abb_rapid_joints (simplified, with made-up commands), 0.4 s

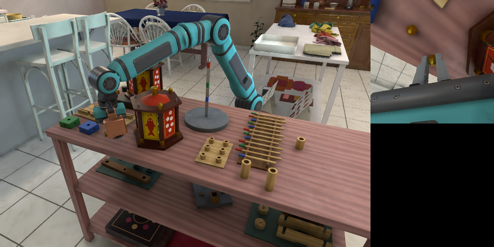R joints 26 32 73 0 75 -70, 866 -400 796, 0 0 -100, -69 72 0, 16. Camera 1522 172 1336, -79 -33 -51, -38 93 0
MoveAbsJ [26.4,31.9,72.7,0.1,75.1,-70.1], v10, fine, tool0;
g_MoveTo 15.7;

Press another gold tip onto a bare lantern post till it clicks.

MoveAbsJ [26.4,30.7,64.4,0.1,84.7,-70.3], v300, fine, tool0;
g_MoveTo 0.0;
